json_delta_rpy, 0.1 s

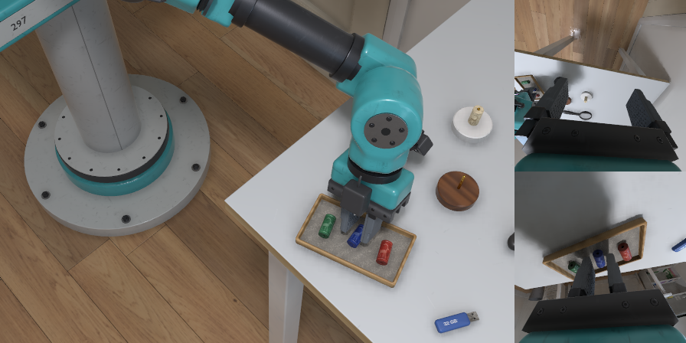R 861 -65 36, 17 -27 -95, 98 14 13, 22. L 618 229 259, 0 0 -100, 0 100 0, 94. Camera 1061 -448 860, -38 36 -86, 71 71 -2

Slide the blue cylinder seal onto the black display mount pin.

{"right": {"position": {"x": 0.3, "y": 0.0, "z": -3.9}}, "left": {"position": {"x": 0.0, "y": -0.1, "z": 0.0}}}
